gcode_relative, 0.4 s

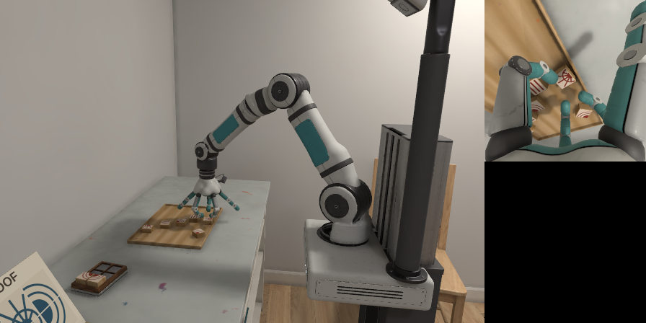R 524 -271 43, 0 0 -100, -11 99 0, 46, tips 0 -31 132, 113 -37 129, 18 25 133, -18 25 132, -113 -37 129. Base. Camera 222 977 566, 13 -96 -24, -99 -14 1

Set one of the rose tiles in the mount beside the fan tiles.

G91 G1 X0.1 Y-0.8 Z-10.7 A0.0 B0.0 C0.0 S46.4
